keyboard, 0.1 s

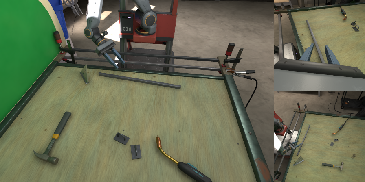R -109 688 989, 65 59 -48, -63 6 -77, 52. Camera 793, 0 68 73, 100 0 0

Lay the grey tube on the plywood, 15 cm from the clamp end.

> d14 f4 s6 q4
